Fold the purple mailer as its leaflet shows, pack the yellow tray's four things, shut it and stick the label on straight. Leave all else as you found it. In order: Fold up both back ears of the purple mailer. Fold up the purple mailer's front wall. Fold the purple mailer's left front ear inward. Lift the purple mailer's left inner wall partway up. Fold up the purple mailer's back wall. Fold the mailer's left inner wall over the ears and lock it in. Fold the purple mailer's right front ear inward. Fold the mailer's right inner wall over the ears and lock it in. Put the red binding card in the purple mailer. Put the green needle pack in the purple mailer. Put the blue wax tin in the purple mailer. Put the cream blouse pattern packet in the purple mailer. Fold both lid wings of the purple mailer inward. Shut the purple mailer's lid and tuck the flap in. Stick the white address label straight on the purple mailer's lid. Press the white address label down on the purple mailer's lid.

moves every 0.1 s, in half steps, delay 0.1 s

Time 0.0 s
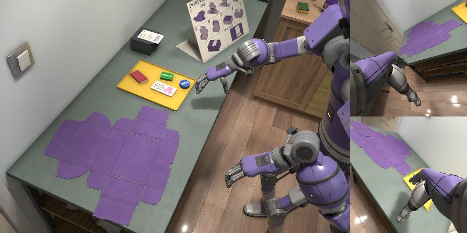C548 R553723482500600500400500499096t515488623i521606624m504606625r487607622e619710535 L570711375500600500600500501096t515512623i521394624m504394625r487393622e639708336

hold
R500492500e502502492 L500492500e502486492
R498476500500500502500e508498480 L500478500500500502500e506460480
R498468500e514492472 L498468500e512440476
R500476500e516494470 L500476500e514442478
R502498500500500498500e514506474 L500496500500500498500e512460482
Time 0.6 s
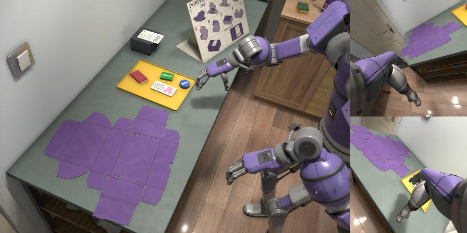C548 R552717482499600500400499499096t515488623i521606624m504606625r487607622e621709530 L570705375499600500600501501096t515512623i521394624m504394625r487393622e641698332

Re508512484 L502506500e506484488
hold
L500498500
R500500500
hold
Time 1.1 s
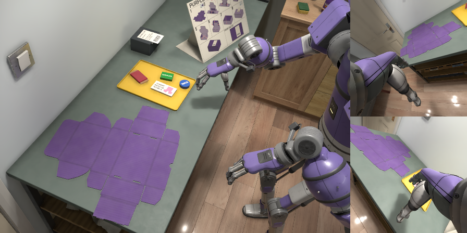C548 R553718482500600500400500499096t515488623i521606624m504606625r487607622e622710528 L570706375500600500600500501096t515512623i521394624m504394625r487393622e642696330

B502502499
B507507497
B512512494
B516516491
B521520489
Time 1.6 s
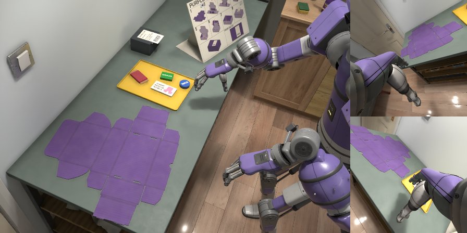C548 R549718480500600500400500500096t515488623i521606624m504606625r487607622e620710524 L565706372500600500600500500096t515512623i521394624m504394625r487393622e636696326

B525524487
B529528486
B532531484
B534533483
B536535482
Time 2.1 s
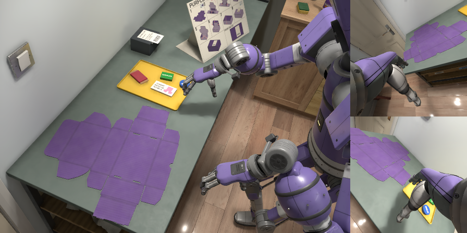C548 R537718472500600500400500505096t515488623i521606624m504606625r487607622e611710514 L547706363500600500600500495096t515512623i521394624m504394625r487393622e619696316

B538537481
B539538480
B539537480
B538536481
B537536481
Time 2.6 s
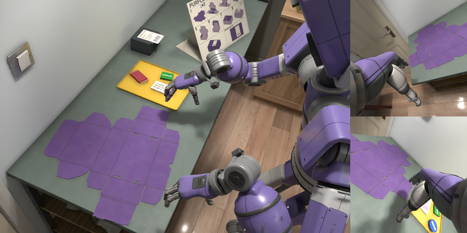C548 R517718460500600500401500513096t515488623i521606624m504606625r487607622e593710495 L519706351500600500599500487096t515512623i521394624m504394625r487393622e584696297

B536535482
B533532484
B530529485
B526525486
B522522488
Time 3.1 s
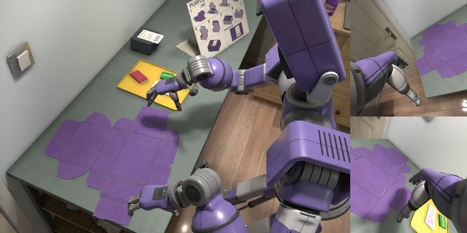C548 R502718453500600500402500519096t515488623i521606624m504606625r487607622e579710483 L496706344500600500598500481096t515512623i521394624m504394625r487393622e558696286

B519518491
B514514493
B509509495
B504504497
L504498501500500500500
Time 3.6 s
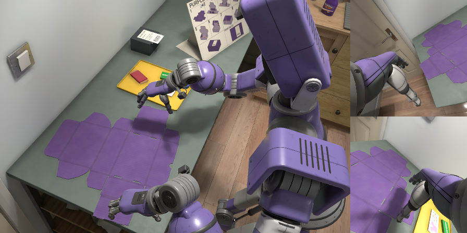C548 R495718450500600500402500521096t515488623i521606624m504606625r487607622e574710478 L487706341500600500598500479096t515512623i521394624m504394625r487393622e548696282

R502498501
L500500500
hold
hold
hold
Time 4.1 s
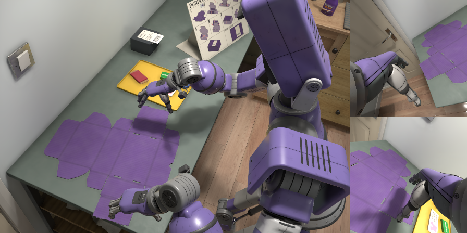C548 R496718450500600500402500521096t515488623i521606624m504606625r487607622e574710479 L488706341500600500598500479096t515512623i521394624m504394625r487393622e548696282

hold
Lm500503500
Li498500500m500520498r500513502
Li496500500m500547483r501546492
Li495500500m502555459r502561468
Lm502539454r502549450
Li498500500m502515468r502521458
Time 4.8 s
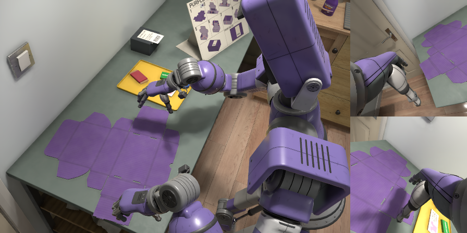C548 R496718450500600500402500521096t515488623i521606624m504606625r487607622e574710478 L488706341500600500598500479075t515512623i517395624m505449596r488450602e548696282

hold
Lm500500496r500501493
Lr500500495
Rm500497500 Lm500500499r500499496
Ri498500500m500480498r500487501
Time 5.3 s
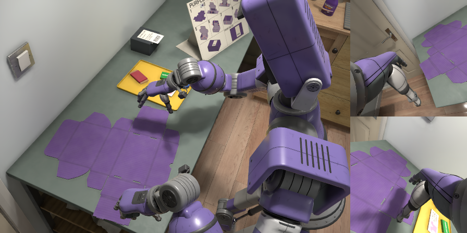C548 R496718450500600500402500521096t515488623i521606624m504606625r487607622e574710478 L488706341500600500598500479072t515512623i515394624m506456574r490460568e548696282

Ri496500500m501453483r500460494
Ri495500500m502444459r502439468
Rm502461454r503450451
Ri498500500m501485468r503476453
hold
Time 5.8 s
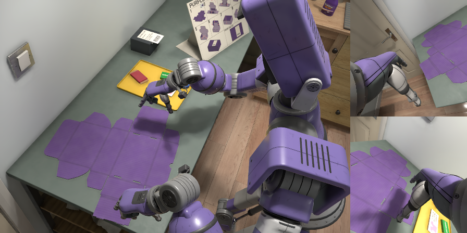C548 R496718450500600500402500521072t515488623i516604624m506544582r490541583e574710478 L488706341500600500598500479072t515512623i515394624m506456574r490460567e548696282

Rm500500496r500500491
Rt500501500i500499500r500500498 Lt500499500i500501500
R488502503500488500500t500506501i500493501 L487506514500510500500t500494502i500506502
R473506507499474502500t500511501i500489501 L467514533502526501500t500488501i500511501
R461510509499464504500t500514501i500486498 L455520544502534501500t500486500i500515498
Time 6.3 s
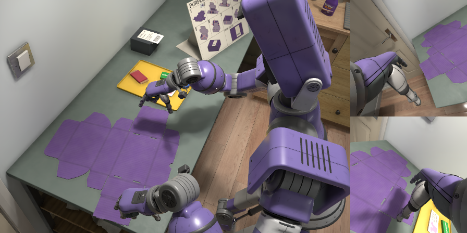C548 R495718450500600500402500518069t515490623i516602624m506544574r490540567e574710479 L487707342500600500597500476069t515511623i516396624m506456574r490460567e547696282

R460512512499462504500t500513495i500486491 L454522546503536503500t500489498i500512496
R463510509499462502500t500512489i500486484 L456520546503536503500t500491493i500510489
R465508509497462503500t500512483i500491485 L458520545503536503500t500489486i500511484
R463510509497462505500t500505490i500497492 L456520546503536503500t500490485i499504492
R464510511499464504500t500504494i500500499 L456522546503536503500t500496491i500503493
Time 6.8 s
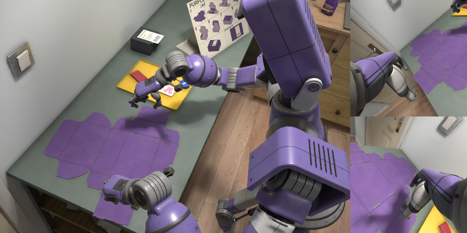C548 R485721452498600498401497484035t516511614i516579610m506544574r490540567e572706483 L475712354499600502584502446038t516490618i516419614m506456574r490460567e539698289

R466510510499464504500t500504499i501497500m500500499r500500499 L458520545505536503500t499499498i500500499
R467510510499462504500t500502497i500499499m500499500 L459520543505536503500t500496500i501505498m500500499r500500498
R467510510499462504500t500502500i501496498m500500499 L459520543503536503500t500499499i500501500m500501500r500500499
R467510510499462504500t500500499i499501500m500500501 L459520543503536503500t501495499i501504499m500500499r500500499
R468512512499462502500i500501500 L459520543502536501500t501493498i501506498m500500497r500500497
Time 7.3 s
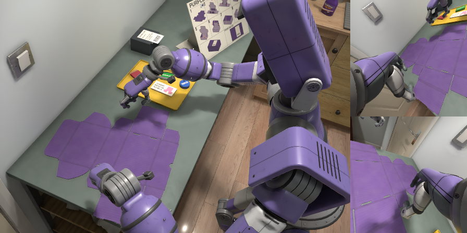C548 R475724455495600495415493448028t516517608i516576607m506544574r490540566e564701484 L462718368498600506559506419028t515483608i516423609m506457574r490460565e527699301

R468516512499464502500 L460520541502534501500t500501499i500498499m500500499r500500499
R470526511499462504500i500501500 L460522541503536503500m500500502r500500502
R472536511499462504500 L462524538503536503500
R474558511499468504500 L460536539503536503500i500499500
R479582507499476502500 L460550539503534503500
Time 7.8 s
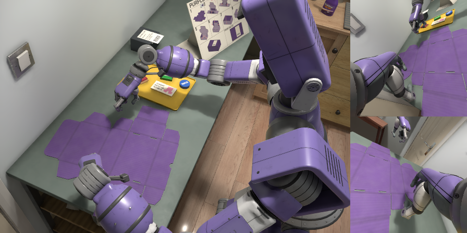C548 R467729458494600492435490424030t516516607i516578607m506544575r490540566e555697481 L453724378499600509532508406029t516483607i516422607m506457574r490460566e518697312

R489570505500486502500m500500499 L468572530501528504500
R497532503 L480586519500518502500
L492568508500508502500
L499532502
R500500500 L500506498
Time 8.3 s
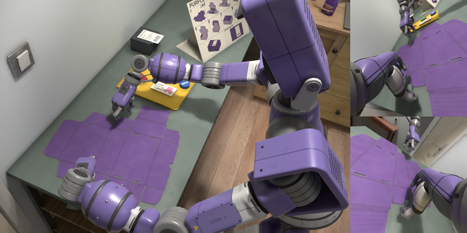C548 R464742459494599491445489417030t516516607i516578607m506544574r490540566e550697477 L446741385499599511511511401030t516484607i516422607m506456575r490459566e513696326

hold
hold
R496520501 L497520503
R492548502 L492548508
R492554500 L494554510
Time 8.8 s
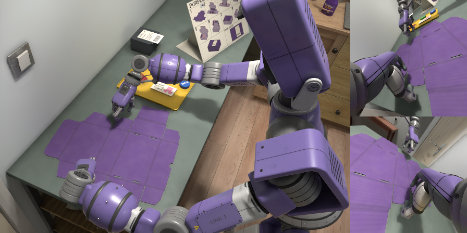C548 R464745459494599491444489418030t516516607i516578607m506544574r490540566e549698475 L446745385499599510511510401030t516484607i516422607m506456575r490459566e513697329

R496538501 L497538505
R500518500 L500518500
hold
hold
hold
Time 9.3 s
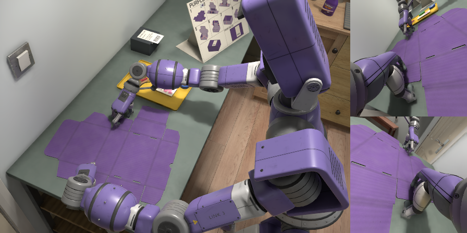C548 R463752459494599491444489418029t515517607i516578607m506544574r490540566e548698473 L445752386499599510511510401030t516484607i516422607m506456575r490459566e513697331

R500506500t501499500 L498504500
R500508500 L500508500t501500500
L500508500
R500508500
hold
Lt500501500
L500508502
R499508494t501498500 L502506508
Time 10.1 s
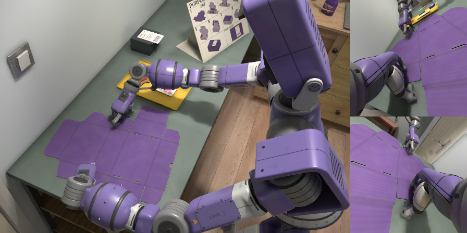C548 R463752459494599492444490418029t516517607i516578607m506544574r490540566e548698473 L445752386498600510511510401029t516483607i516422607m506456575r490459566e512697332

R497506488 L503506514
R496506483 L504506517
R496504483500500498500 L504502517500502498500
R497496486505500495500 L503494514493502498500
R497484486510498491500t502500500 L503484512487500497500
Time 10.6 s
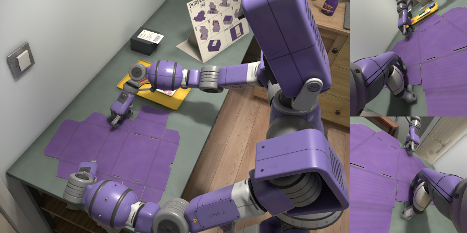C548 R463752457495600493444491418031t515515607i516578607m506544574r490540566e547698472 L445752388499600509511509401031t515485607i516422607m506456575r490459566e512697333

R496470484514500490500 L504470516481500498500t502498499
R494460477514500490500t502503499 L505460521481500498500
R491458465505500497500t502504498 L509456535494500499500t502497498
R486456452493502504500 L512456549508498500500t503496498
R483464440484508510500t502506497 L514466558521492501500
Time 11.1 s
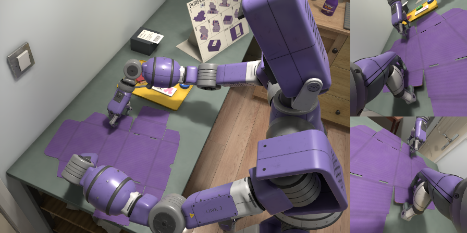C548 R462743454501600503444503417034t515512608i516578607m506544574r490540566e545695472 L446742392500600497510497401032t515487608i516422607m506456575r490459566e510693334

R480482435479516513500 L514482565525484502500
R480512443482526513500t501504498 L510512557521474501500t502497498
R479534458488534509500 L504534549515466503500t501500499
R479538466490538509500t500499500 L499546539511462503500t500502500
R484528469492538510500t500498500 L500528535512462505500
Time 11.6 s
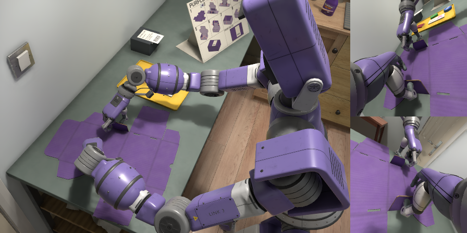C548 R457741441492599491431488429027t518519606i516578607m506544574r490540566e549702469 L449741405497599511528512405026t518481606i516422607m506456575r490459566e515700335

R490532478494538510500t499498500 L502530524509462504500t499503500
R492532485494536508500t499497500 L500532518509464504500
R494528491497524505500t499497500 L499528513505476505500t499503500
R496522493500512502500t499497500 L499522506502488501500
R497514497t499498500 L499512502500496500500t499502500
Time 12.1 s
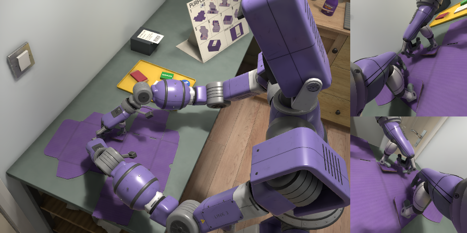C548 R454749435482598490413479455029t516517607i516578607m506544574r490540566e555711463 L448749412488598517555521419029t516483607i516422607m506456575r490459566e523709338

L500508500
hold
Lt500502500
hold
Rt501498500
hold
R502504501500496500500 L500504498500502500500
R505484505501486498500 L500484492498514499500
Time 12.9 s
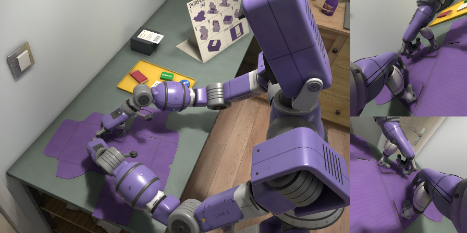C548 R453749435482598491413480455030t516516607i516578607m506544574r490540566e555710463 L448749412488598517556521420029t515484607i516422607m506456575r490459566e523709338

R508460515503474495500 L500460482493526496500
R512442532504468493500 L496442466493534496500
R519448545506466490500 L497446453493530496500
R526446537510466489500t500501500 L506444449493506496500t501499500
R530448513511468487500 L521448458493478496500
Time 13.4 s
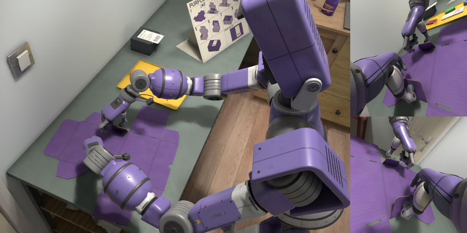C548 R457738442490599492426487434031t516515607i516578607m506544574r490540566e550701472 L448738404494599513539514409030t516485607i516422607m506456575r490459566e517702331

R535466485512466489500 L547468472495464497500t500499500
R539486464510462491500 L568492485497462497500
R540502451508462492500 L578508491500462498500
R539506449509464494500 L583510492500460500500
R539528449509464494500 L587514495500460500500
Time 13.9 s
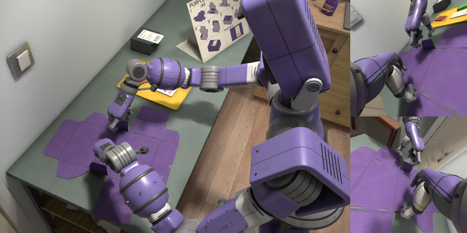C548 R467732435499600500450500413030t516516607i516578607m506544574r490540566e547698472 L463733398493599508566511425029t516484607i516422607m506456575r490459566e529711321

R536552454507468494500 L591518500500460498500
R521580474503482497500 L590528507500464498500
R508596490502492500500 L595538512500464498500
R501574498 L596540514500464498500
R500542500 L598540515498464499500
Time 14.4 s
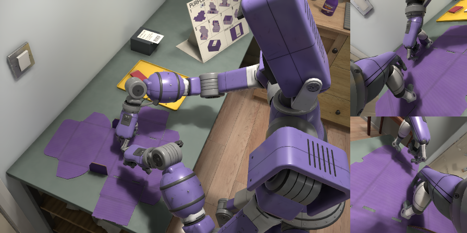C548 R473750428502600505468505405030t516516607i516578607m506544574r490540566e548703466 L487740399491599505588510453029t516484607i516422607m506456575r490459566e550723325

R500524500 L596540516498466499500
R503528503 L590540515498468499500e578520526
R503528503 L554526510498480499500e547510515
Ri499502503 L515510503
Rt500499500
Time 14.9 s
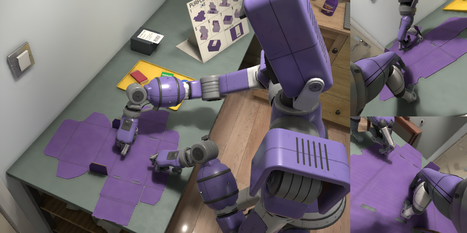C548 R473752428500600504468504405029t516517607i516577605m506544574r490540566e548703466 L508748402491600502597509476029t516484607i516422607m506456575r490459566e566727330

Ri499502504
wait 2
Ri499503505 L494500501
L492500502
Ri498504505
Rt499500500i498505505
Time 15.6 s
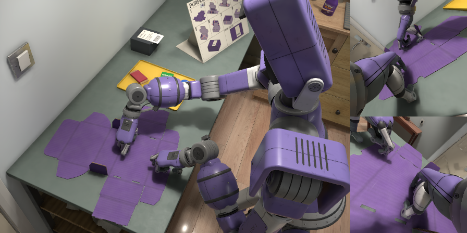C548 R473752427500600504468504405029t516516607i516576606m506544574r490540566e548703466 L508748402492600502597509476029t516484607i516422607m506456575r490459566e566727331

hold
Ri498506506
L496508501
Ri498507506 L494524499500502500500
L489530498
Ri498508506 L485518499
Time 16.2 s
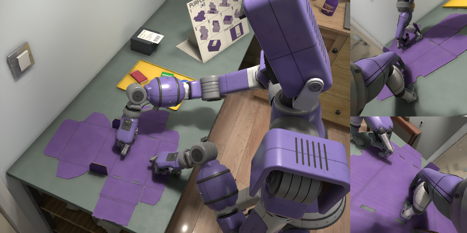C548 R473752427500600503468503405029t516516607i516576606m506544574r490540566e548703466 L507752402491600502597509475029t516484607i516422607m506456575r490459566e566727329

L483506504
R505530503i498509506 L481504505
R507530502 L483500504502500508500
R509530502i498510506 L486490501505500521500
R511530502 L488482501508500533500
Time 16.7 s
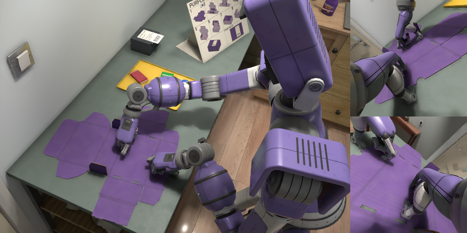C548 R473752427499600503467502406029t515516607i516576607m506544574r490540566e549704466 L504751402486599503596514475032t516487608i516422607m506456575r490459566e566727329

Ri498510506 L490476502511500538500
Rt501500500i498510506 L491474504511500538500t501495497e520496472
L487470505511500538500t501494497e515496478
L483468506508500531500t501493496e507498488
L479466507503500514500e491502504
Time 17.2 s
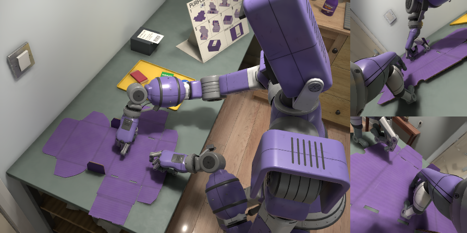C548 R473752427499600502467502406030t516516607i516579607m506544574r490540566e549704466 L502745403458590511587544478030t516485607i516422607m506456575r490459566e571726323

R511530503 L473468507498498492500t500500499e470504522
L461464508494498477500t500503501
L450472508492500467500
Ri498507506 L441488502491502463500e412488538
L431498496492502467500e404478519
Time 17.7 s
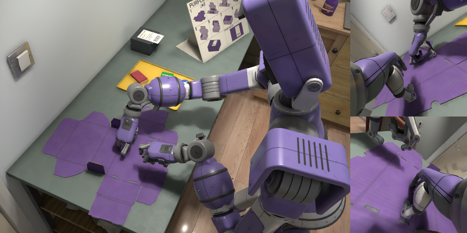C548 R473752427499600502467501406031t516516607i516580607m506544574r490540566e549704466 L492737404474596506593526476029t516484607i516422607m506456575r490459566e557726332

Ri498506506 L424502494495500481500e422478511
L424510500
Ri498506506 L432522508500500498500
L448530513e468486506
L467530510e474488494
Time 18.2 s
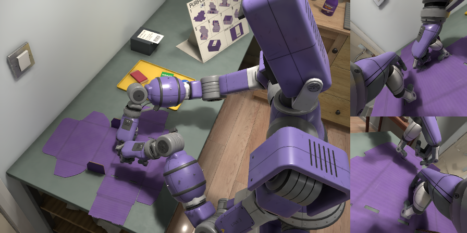C548 R473752427499600502467501406030t516516607i516579607m506544574r490540566e549704466 L476740405484599504595517476029t516484607i516422607m506456575r490459566e544722335

L482524502e483492490
Le492496494
Ri499506506 L496502501
hold
L498502500
Ri499505506
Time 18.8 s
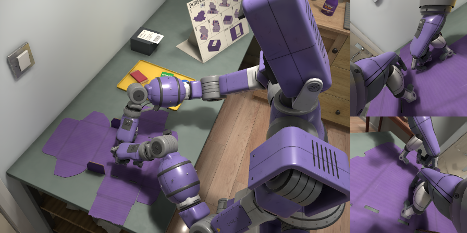C548 R473752427499600502467501406030t516516607i516579607m506544574r490540566e549704466 L472744405483598504595517476029t516484607i516422607m506456575r490459566e540720333

hold
L502502500
hold
L500502500
hold
Ri499505505
L499502502
L495510503
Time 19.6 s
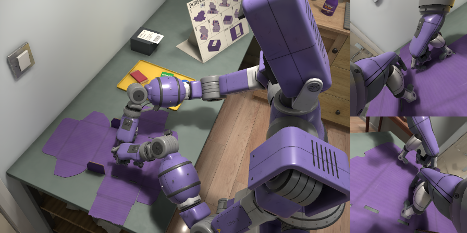C548 R473752427499600502467501406030t516516607i516578607m506544574r490540566e549704466 L473744405483598504595517476029t516484607i516422607m506456575r490459566e540720333

L488518503
L490518502
L494516501
hold
L500504500
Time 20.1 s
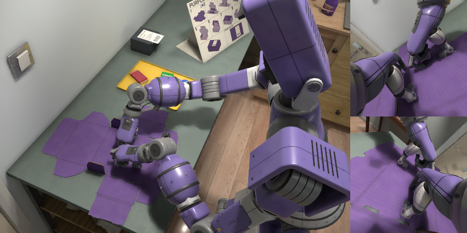C548 R473752427499600502467501406030t516516607i516578607m506544574r490540566e549704466 L471748406483598504595517476029t516484607i516422607m506456575r490459566e540720334

hold
hold
hold
L498498500500500498500
L508472498498500490500
Ri499504505 L521444495495500481500
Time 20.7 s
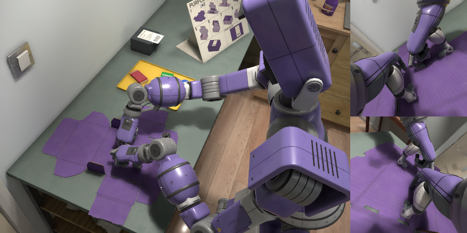C548 R473752427499600502467501406030t516516607i516578607m506544574r490540566e549704466 L472746405486599503596515476029t516484607i516422607m506456575r490459566e540720334

L543444490496500483500
L562462483498502492500
L572474466499514494500e520506454
L567482453496526493500e516498430
L540490463496522493500
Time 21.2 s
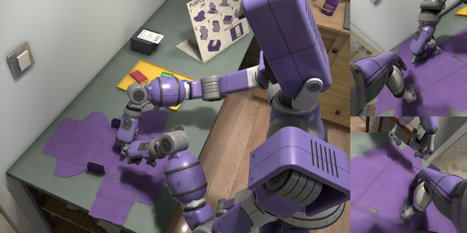C548 R473752427499600502467501406030t516516607i516578607m506544574r490540566e549704466 L488735398495600502594505466029t516484607i516422607m506456575r490459566e541720327

L515498484
hold
hold
R509510504 L540516505501490504500
R507490504 L577536510504482507500
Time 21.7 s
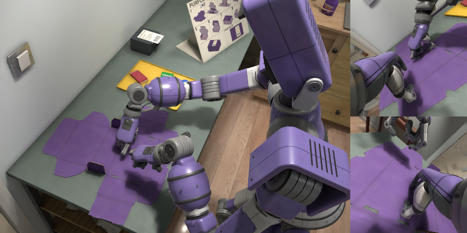C548 R473751427500600502468502405030t516516607i516579608m506544574r490540566e549704466 L493736397496600501593504465029t516484607i516422607m506456575r490459566e544720324

R505472503 L579560522504482507500
R500460502t499496504i499507505 L552572526501490506500
R498470500t499492510i500505507 L528554520
Ri500502505
R500502500
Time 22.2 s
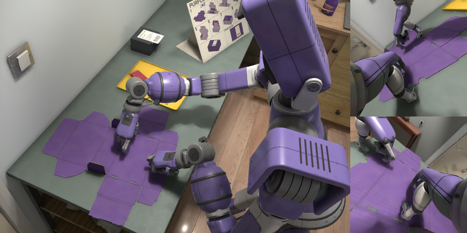C548 R474745428501600505468505405040t515511614i514587617m506544574r490540566e548702468 L505748401491600502596509473029t516484607i516422607m506456575r490459566e557725325

hold
Rt500500501
hold
hold
hold
R496508501494504501500
